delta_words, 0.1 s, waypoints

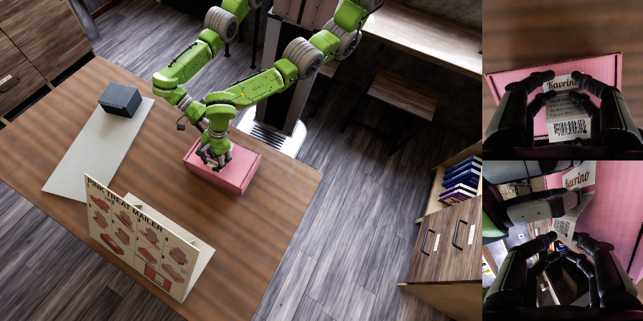R -47 761 491, 74 50 -45, -42 87 26, 12, tips 19 -15 147, 18 12 147, -18 12 146, -18 -12 146. L -72 784 395, -13 98 -17, -79 0 62, 24, tips 18 20 147, 18 -20 147, -18 -18 146, -18 19 147. Base. Camera 880, 3 89 46, 100 -3 0

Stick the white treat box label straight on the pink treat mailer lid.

R left 1 up 2 tipaway 0 open 28t500491500i500520498m500512500r500488500 L right 2 down 10 away 2 tipaway 0 close 1t500500500i500500500m500489503r500502501 B500500500
